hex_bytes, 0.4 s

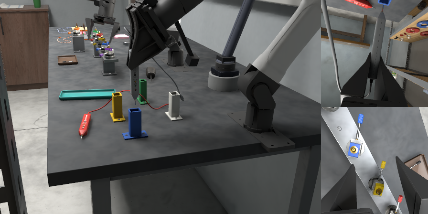R -223 238 1247, -18 93 -32, -98 -20 -2, 75. L -55 181 682, -78 57 -26, 31 -1 -95, 13. Camera 348, 1 38 93, 100 -1 0

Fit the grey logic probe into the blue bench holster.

8008008008008008000008FE8088A37FE7F1820F53
